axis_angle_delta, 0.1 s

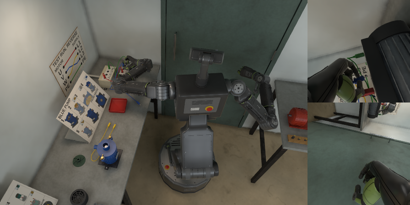R 361 -423 966, 82 -31 -48, 35 94 0, 8, tips 17 31 106, 18 64 108, 7 43 74, -10 41 66, -22 39 59. L 461 504 985, -19 91 -37, -95 -27 -18, 1, tips 19 -35 106, 19 -58 107, 7 -45 62, -10 -43 55, -22 -42 50. Base. Camera -849 276 2220, 61 0 -80, -4 -100 -3

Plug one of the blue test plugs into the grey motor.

right position: 0.0 0.0 0.0; gripper: 0.8; thumb: 0.0 0.0 0.0; index: 0.0 0.0 0.0; middle: 0.0 0.0 0.0; ring: 0.0 0.0 -0.1; little: 0.0 0.0 0.0
left position: 0.0 0.0 0.0; gripper: 0.0; thumb: 0.1 -0.9 -0.4; index: 0.1 0.8 -0.5; middle: 0.0 0.0 0.0; ring: 0.0 0.0 0.0; little: 0.0 0.0 0.0
base: 0.0 0.0 0.0
